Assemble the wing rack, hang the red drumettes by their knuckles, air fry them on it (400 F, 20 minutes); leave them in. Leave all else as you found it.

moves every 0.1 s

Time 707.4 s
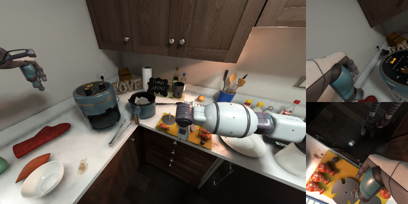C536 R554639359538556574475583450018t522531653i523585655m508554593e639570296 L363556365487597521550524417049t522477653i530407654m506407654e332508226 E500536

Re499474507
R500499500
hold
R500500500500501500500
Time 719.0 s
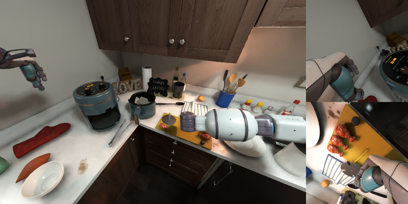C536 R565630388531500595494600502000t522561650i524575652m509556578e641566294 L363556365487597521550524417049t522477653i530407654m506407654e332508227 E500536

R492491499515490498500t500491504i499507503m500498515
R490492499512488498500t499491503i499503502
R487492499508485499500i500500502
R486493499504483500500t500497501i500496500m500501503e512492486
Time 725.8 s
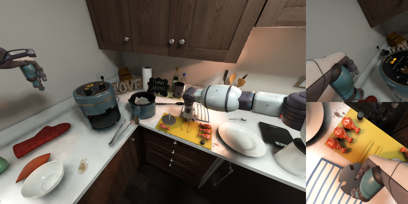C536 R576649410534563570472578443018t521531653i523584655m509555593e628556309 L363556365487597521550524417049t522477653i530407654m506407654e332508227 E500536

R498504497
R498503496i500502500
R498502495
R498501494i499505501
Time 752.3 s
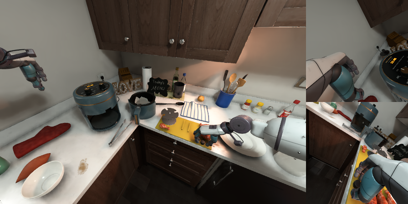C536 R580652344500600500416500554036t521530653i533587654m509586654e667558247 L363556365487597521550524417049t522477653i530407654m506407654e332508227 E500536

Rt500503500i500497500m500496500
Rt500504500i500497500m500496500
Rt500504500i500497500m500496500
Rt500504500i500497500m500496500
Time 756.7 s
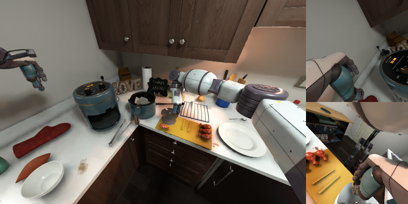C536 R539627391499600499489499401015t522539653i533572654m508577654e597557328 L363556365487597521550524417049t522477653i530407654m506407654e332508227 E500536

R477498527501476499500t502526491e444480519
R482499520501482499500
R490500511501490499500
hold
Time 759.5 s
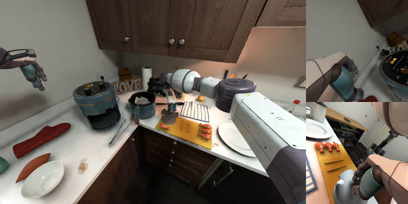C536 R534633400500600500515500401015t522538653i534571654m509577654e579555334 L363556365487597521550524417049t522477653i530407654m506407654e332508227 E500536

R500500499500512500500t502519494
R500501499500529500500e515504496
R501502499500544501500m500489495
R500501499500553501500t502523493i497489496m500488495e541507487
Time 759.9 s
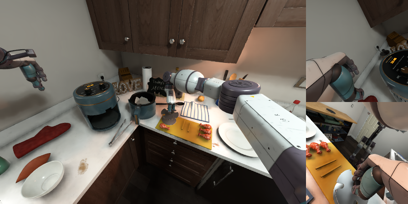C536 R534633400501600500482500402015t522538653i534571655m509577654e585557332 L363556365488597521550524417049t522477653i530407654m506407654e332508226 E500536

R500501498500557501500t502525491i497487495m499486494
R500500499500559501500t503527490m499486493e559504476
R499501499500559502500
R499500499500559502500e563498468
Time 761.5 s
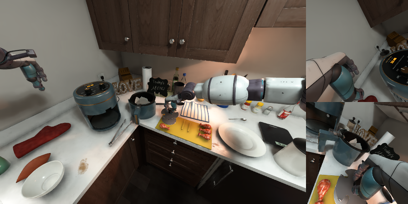C536 R532634399499600499444500583014t521539653i533570654m509577653e630540308 L363556365487597521550524417049t522477653i530407654m506407654e332508227 E500536

R500502501500534499500
R500501502501538499500
R500502502501543499500e482508515
R500501502500549499500
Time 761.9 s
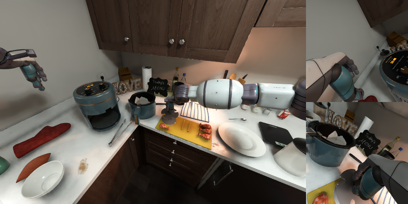C536 R532634400499600500493500600014t522539653i533570654m509577653e627545311 L363556365487597521550524417049t522477653i530407654m506407654e332508227 E500536

R501501502499554499500e463507527
R501501502499558499500
R501501501499559498500e449509530
R501501500499559498500
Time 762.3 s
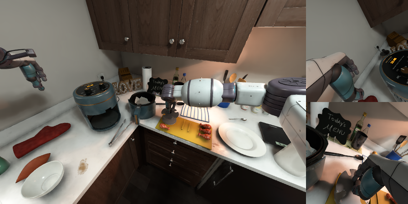C536 R532634401498600501564501577014t522539653i533570654m509577653e612549321 L363556365487597521550524417049t522477653i530407654m506407654e332508227 E500536

R501501499499559498500e447515525
R500502498498558498500e448507523
R500501498497554499500e449488521
R500501498498547499500e454475517
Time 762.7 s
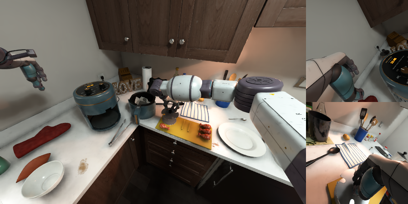C536 R533634401499600501600501509014t522539653i533570654m509577653e593551330 L363556365487597521550524417049t522477653i530407654m506407654e332508227 E500536

R500500499498532499500e468479511
hold
hold
R500500499499500500500
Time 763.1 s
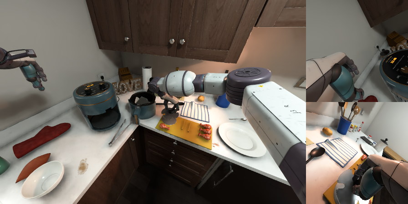C536 R533634401500600500598500480014t522539653i533570654m509577653e585545333 L363556365487597521550524417049t522477653i530407654m506407654e332508226 E500536

hold
Rt502522493i498490496m500488496
Rt502519494i498492497m500490496
Rt501511497i499495498m500494498
Rt500502499i500499499m500498499e499494500
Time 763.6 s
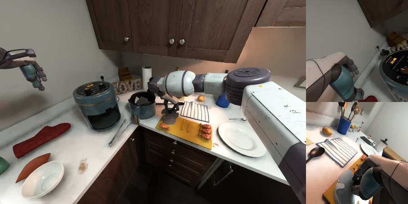C536 R533634401500600500598500480015t522538653i534571654m509577654e585545333 L363556365487597521550524417049t522477653i530407654m506407654e332508226 E500536

R499499500t500499500i499500500m500500499
R499498500i500501500m500501500e497489500
R499498500500494500500e500487499
R499498500500478500500t500500499i500501500m500501500
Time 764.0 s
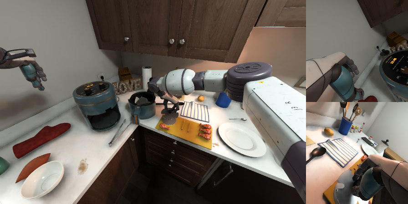C536 R533633401500600500599500486019t522536653i534572654m509579654e584541333 L363556365487597521550524417049t522477653i530407654m506407654e332508226 E500536

R499500500500462500500t500497500i500504500m500504500e522482492
R500500499500450501500t500492500i500512500m500509500
R500500499500445501500t500491500i500516500m500511500
R500501499501442501500t500495500i500511500m500506500
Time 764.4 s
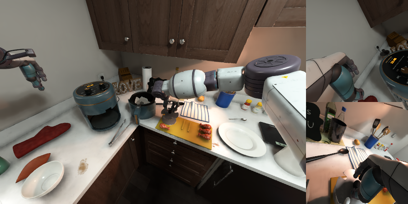C536 R532633401500600499585500552038t521529653i534586654m509589654e595535329 L363556365488597521550524417049t522477653i530407654m506407654e332508227 E500536

R499501500501442501500i500504500e550489476
R500501499501442501500m500498500
R499500499500442501500e548493472
R500500498500444501500e543494472
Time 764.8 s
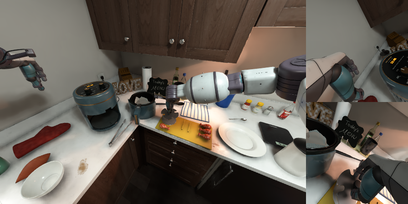C536 R532634400502600499521501598039t521528653i534587654m509588654e613531319 L363556365488597521550524417049t522477653i530407654m506407654e332508226 E500536

R500499499501448502500
R501499499501456502500e525494481
R501501499500464502500
R500499500499469502500
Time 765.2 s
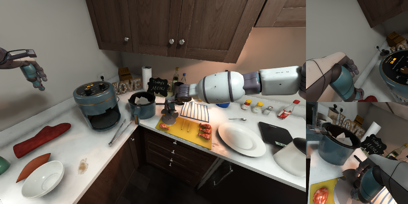C536 R531634400501600500463500593039t521528653i534587654m509588654e623528312 L363556365487597521550524417049t522477653i530407654m506407654e331508227 E500536

R500499501499471502500e502488496
R501499501500474501500
R501499501500477501500
R501500500500478501500e510523497
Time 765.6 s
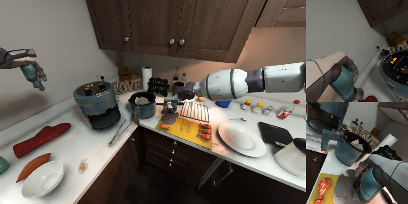C536 R532634399501600500433501574039t521528653i534587654m509588654e624525311 L363556365487597521550524417049t522477653i530407654m506407654e332508227 E500536

R501500500500478501500
R502501500500478501500
R501499500500475501500
R501500499499471500500
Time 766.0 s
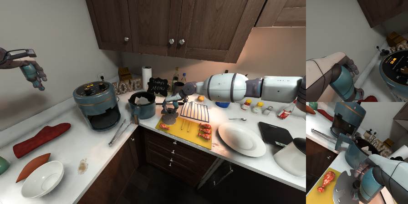C536 R532633399500600500413500549039t521528653i534587654m509588654e628539309 L363556365487597521550524417049t522477653i530407654m506407654e332508227 E500536

R500500499500469500500e495532506
R500500500500467500500
R501501500500461500500e478524516
R502501500500455500500
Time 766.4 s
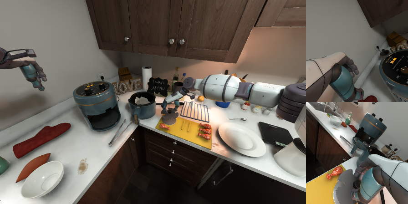C536 R533633399500600501400500501039t521528653i534587654m509588654e624551313 L363556365487597521550524417049t522477653i530407654m506407654e332508227 E500536

R501500501500448500500e456516528
R501502500499444499500
R500501501500442498500e437504534
R500500502500442498500
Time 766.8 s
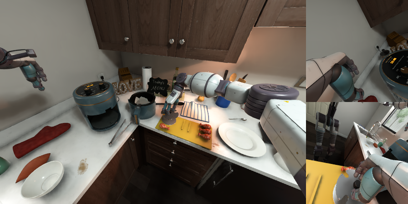C536 R533634399498600501427499432039t521528653i534587654m509588654e605557324 L363556365487597521550524417049t522477653i530407654m506407654e332508226 E500536

R500498502500441498500e435495527
R500500501500442497500
R501500502501446497500e452490516
R501499502501452497500
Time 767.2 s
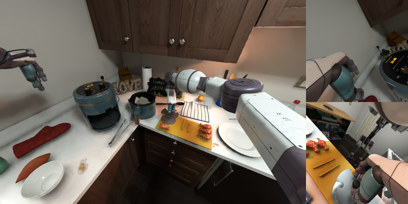C536 R534634399497600500495500400039t521528653i534587654m509588654e585555332 L363556365487597521550524417049t522477653i530407654m506407654e332508226 E500536

R501499501501468497500
hold
R502500501501497497500
hold
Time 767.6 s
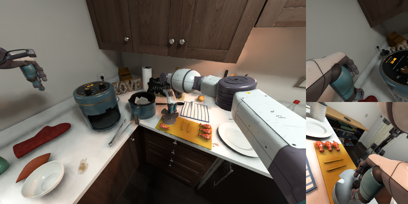C536 R534634400499600500515500401039t521528653i534587654m509588654e579553334 L363556365487597521550524417049t522477653i530407654m506407654e332508227 E500536

R500500501500500499500
hold
hold
Rt500502500i500498500m500498500
Rt500504500i500496500m500496500
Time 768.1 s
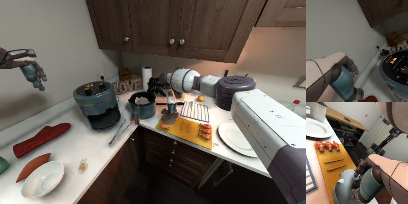C536 R534634400500600500515500401038t521529653i534587654m509587654e579553334 L363556365487597521550524417049t522477653i530407654m506407654e332508227 E500536

hold
Rt500503500i500496500m500496500
Rt500503500i500496500m500496500
Rt500503500i500496500
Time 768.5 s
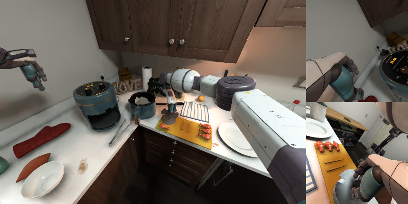C536 R533634400500600500515500401029t522533653i534582654m509582654e579553334 L363556365487597521550524417049t522477653i530407654m506407654e332508227 E500536

Rt500503500i500496500m500496500
Rt500503500i500496500m500496500
Rt500503500i500496500
Rt500504500i500496500m500496500
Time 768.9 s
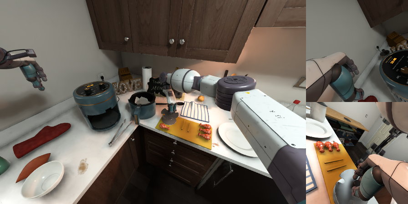C536 R534634400500600500515500401021t522536653i534577654m509578654e579553334 L363556365487597521550524417049t522477653i530407654m506407654e332508227 E500536

Rt500499500i500496500m500501500
Ri500496500
Ri500495500
Rt500508498i499497499m500496499
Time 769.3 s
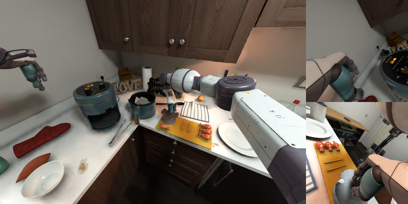C536 R534633400500600500515500401020t522535653i534572655m509579654e579553334 L363556365487597521550524417049t522477653i530407654m506407654e332508227 E500536

Rt501517496i498494497m500493498
Rt501514497i499496498
R500500500500506500500t501515496i499494498m499494498
R500500499500522500500t501517495i499492497m499492497e511503497
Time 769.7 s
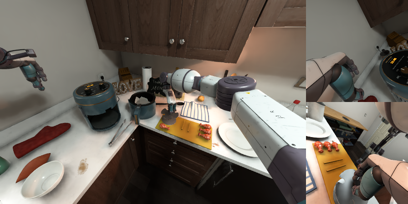C536 R534634400500600500510500400016t522538653i534572654m509577654e579553334 L363556365487597521550524417049t522477653i530407654m506407654e332508227 E500536

R500501498500538500500t502519495i498491497m499491497
R501501498500550500500t502521493i498490496m500490496e537506489
R501501498500556501500t502524492i498489496m499488495
R500501499500559501500t503526491i498488496m499487495e558503478
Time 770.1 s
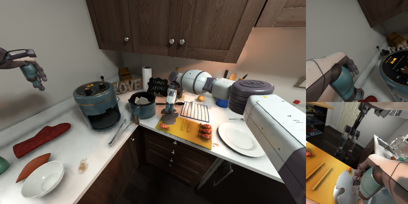C536 R533634399501600501444501417015t522539653i534572654m508577654e592555330 L363556365488597521550524417049t522477653i530407654m506407654e332508227 E500536

R500501499500559502500
R499501499500559502500e562497470
R499502499500557502500t502526491
R499502500500554501500e551487470
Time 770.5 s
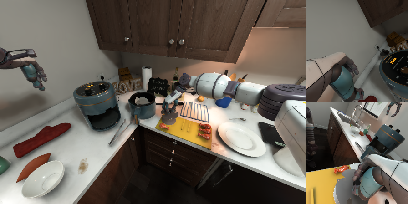C536 R533634400501600500402501482014t522539653i534571654m508577654e614554319 L363556365488597521550524417049t522477653i530407654m506407654e332508227 E500536

R499502500500550502500
R499502501501543502500e530478479
R499502501501536501500
R499502501501532500500
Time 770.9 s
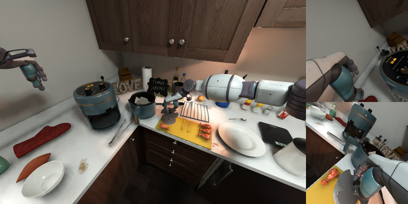C536 R532634400501600500408501538014t522539653i534571654m508577654e626546311 L363556365487597521550524417049t522477653i530407654m506407654e332508227 E500536

R499503501500531500500
R500503501500528500500e498463499
R500503501500525500500e494467501
R500503501500523500500e497480500
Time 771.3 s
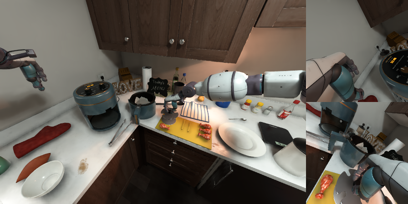C536 R532634400500600499428500570014t522539653i534571654m508577654e626533310 L363556365487597521550524417049t522477653i530407654m506407654e332508227 E500536

R500503501500523500500e501497498
R501503500500524500500e505513498
R501503501500528499500e508528497
R501504501500533499500e507540499
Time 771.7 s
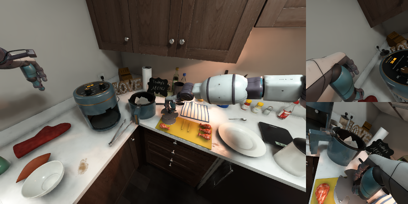C536 R531633400500600499457501590014t522539653i534571654m508577654e628536309 L363556365487597521550524417049t522477653i530407654m506407654e332508227 E500536

R501503501501536499500e502545501
R502504502501541499500
R502504502500548499500
R501504502500554499500
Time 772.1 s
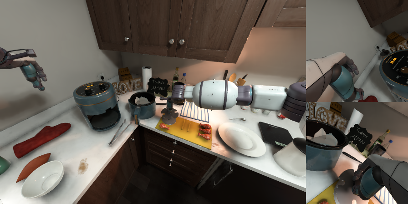C536 R532633401498600500516500599014t522539653i534571654m508577654e625549312 L363556365487597521550524417049t522477653i530407654m506407654e332508227 E500536

R501504501499557499500e457512529
R501503501499558498500e451508531
R501503500499558498500e447505530
R501503500499559498500e447510527
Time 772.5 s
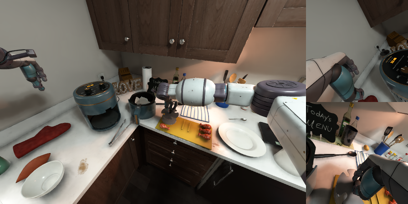C536 R532633401498600501582501558014t522539653i534571654m508577654e609552323 L363556365487597521550524417049t522477653i530407654m506407654e332508227 E500536

R502503499498559498500t501526491m500487494e446501524
R502503499498555498500e447485522
R501503499498549498500e452471518
R500502499499535499500e465476512
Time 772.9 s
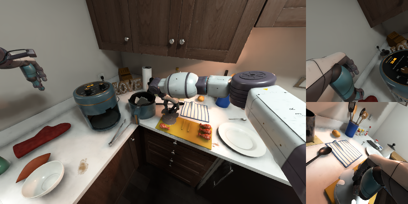C536 R533634401499600501599501489014t521539653i534571654m509577654e589547331 L363556365487597521550524417049t522477653i530407654m506407654e332508227 E500536

R500502499499517499500
hold
hold
R500502499499500500500
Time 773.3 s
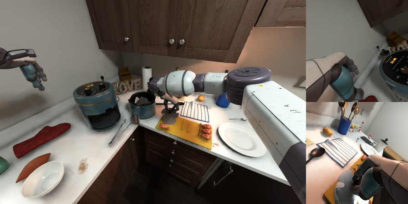C536 R533634401500600501598500480014t521539653i534571654m509577654e585545333 L363556365487597521550524417049t522477653i530407654m506407654e332508227 E500536

hold
hold
Rt502518494i498493497m500490496e498496500
R500501499t500505499i499498499m500497499e497492501
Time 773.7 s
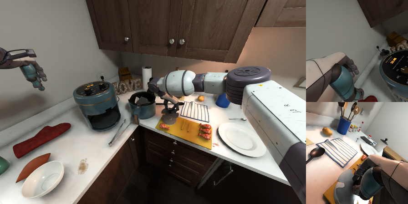C536 R533634401500600501598500480015t521539653i534571654m509577654e585544333 L363556365487597521550524417049t522477653i530407654m506407654e332508227 E500536

R500500499t500499500i500501500m500501500e496490501
R499500499499497500500e498490500
R499500500499483500500i500501500m500501500e506486497
R499500500500467500500t500499500i500501500m500501500
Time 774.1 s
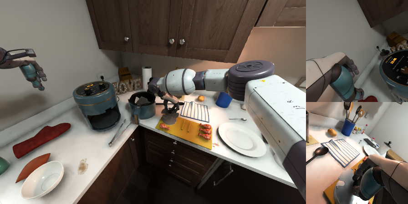C536 R533634401500600500600500495019t521537653i534573654m509579654e585540332 L363556365487597521550524417049t522477653i530407654m506407654e332508226 E500536

R499500499500453500500t500497500i500503500m500503500
R499500499500445500500t500493500i500510500m500508500
R499501499500442501500t500491500i500515500m500511500
R499501499500442501500t500494500i500511500m500506500e549487477
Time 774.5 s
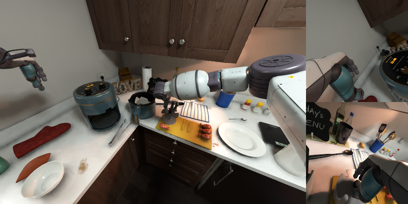C536 R532634401501600499577500564037t521529653i534585654m509589654e598534327 L363556365488597521550524417049t522477653i530407654m506407654e332508227 E500536

R499501499501442501500m500501500e550488474
R499500499501441501500
R500500499500443502500e546495472
R501500499500446502500
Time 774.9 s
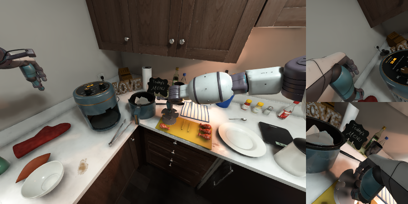C536 R532634400501600499508501600039t521528653i534588654m509588654e616530317 L363556365488597521550524417049t522477653i530407654m506407654e332508226 E500536

R501498500501454502500e527493480
R501500499500462502500
R500499500500467502500e508489492
R500500500500470501500
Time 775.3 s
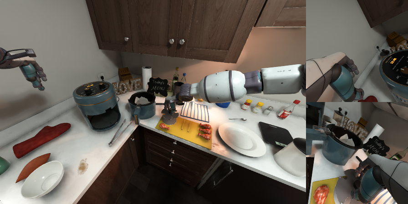C536 R532634399501600500456501590039t521528653i534588654m509588654e623527311 L363556365487597521550524417049t522477653i530407654m506407654e332508226 E500536

R500499500500473501500
R500498501500476501500
R501500501500478501500e507516497
R501500501500478501500
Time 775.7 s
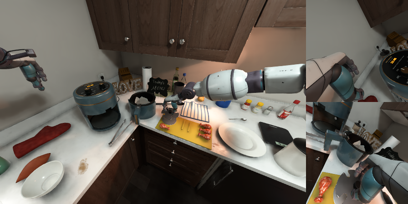C536 R532634399501600501429500571039t521528653i534588654m509588654e624527311 L363556365487597521550524417049t522477653i530407654m506407654e332508227 E500536

R502500500499478501500
R501501499499476500500
R501501499500472500500
R500500500500470501500
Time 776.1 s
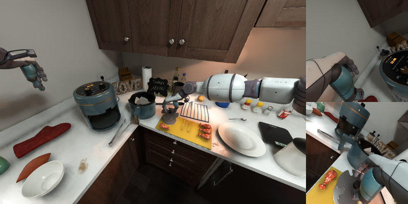C536 R532634399500600500409500542039t521528653i534588654m509588654e627541310 L363556365487597521550524417049t522477653i530407654m506407654e332508227 E500536

R501500500500468501500e492530508
R501500500500463500500
R501500500500456500500e471521521
R500500500500450499500
